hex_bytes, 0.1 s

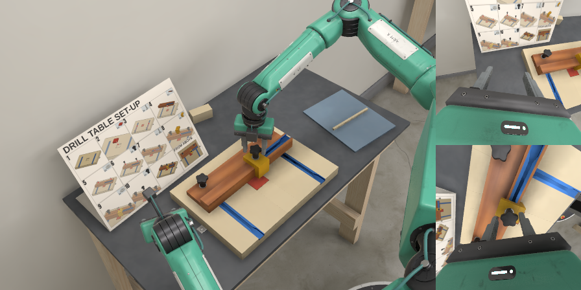R 39 1059 995, 0 100 1, 97 0 -24, 47. L -220 995 706, -30 67 68, 92 2 38, 70. Base. Camera 2013, -5 72 69, 100 7 0

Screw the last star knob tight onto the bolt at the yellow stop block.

80480C8068107F95399338008008008008008005D9800800800
